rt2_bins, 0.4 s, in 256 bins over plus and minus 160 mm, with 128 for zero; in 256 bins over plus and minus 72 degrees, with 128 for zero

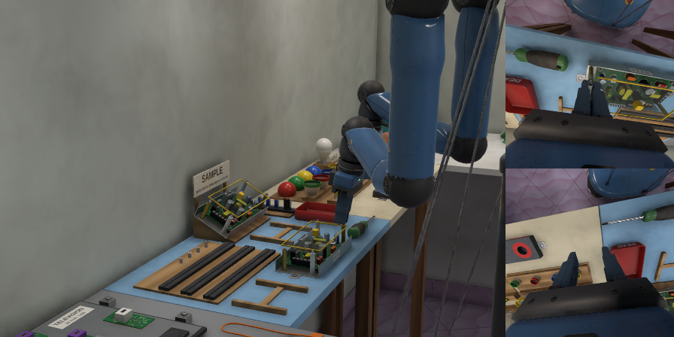R 370 -306 119, 0 0 -100, -9 100 0, 45. L 324 -15 74, 17 2 -99, -9 100 0, 8. Base. Camera -392 1637 650, 49 -84 -24, -86 -50 -1

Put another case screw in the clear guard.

0 128 128 128 128 128 128 133 127 128 129 128 127 128 193 128 128 128
